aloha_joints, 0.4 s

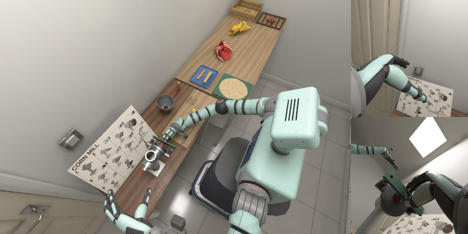R joints 56 13 -63 59 1 70 21, 467 145 171, 3 100 -1, -1 1 100, 20, tips 13 21 105, 18 54 105, 3 54 105. L joints -13 87 72 114 116 -81 100, 370 419 515, 61 -61 -50, -77 -60 -22, 81, tips 13 10 103, 18 -89 104, 3 -89 105. Torso joints 295. Base. Camera 244 391 982, 27 -43 -86, -85 -53 0
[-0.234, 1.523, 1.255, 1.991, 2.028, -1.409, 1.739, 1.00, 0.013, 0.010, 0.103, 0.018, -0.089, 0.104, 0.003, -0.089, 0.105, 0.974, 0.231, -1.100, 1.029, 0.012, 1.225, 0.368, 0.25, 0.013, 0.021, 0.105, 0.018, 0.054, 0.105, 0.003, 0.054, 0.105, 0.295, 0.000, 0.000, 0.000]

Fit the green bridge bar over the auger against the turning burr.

[-0.234, 1.523, 1.256, 1.991, 2.028, -1.409, 1.739, 1.00, 0.013, 0.010, 0.103, 0.018, -0.089, 0.104, 0.003, -0.089, 0.105, 0.988, 0.191, -1.100, 0.988, 0.009, 1.226, 0.363, 0.06, 0.013, 0.028, 0.103, 0.018, 0.050, 0.105, 0.003, 0.052, 0.104, 0.295, 0.000, 0.000, 0.000]
